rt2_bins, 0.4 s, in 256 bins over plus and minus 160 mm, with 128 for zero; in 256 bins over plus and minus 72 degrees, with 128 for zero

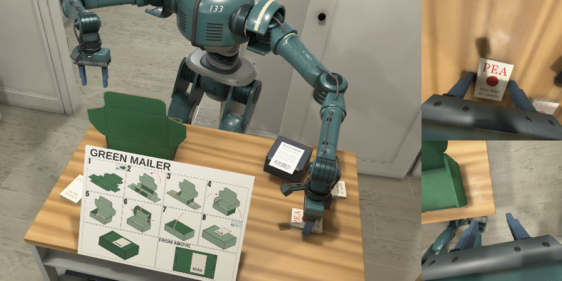R 445 -209 1018, 12 6 -99, 42 -91 0, 62. L 472 598 896, -1 1 -100, -95 -32 1, 78. Base. Camera 1254 681 1895, -63 -34 -70, -52 86 5

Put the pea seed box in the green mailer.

0 128 128 128 128 128 128 112 128 128 128 128 128 128 81 128 128 128
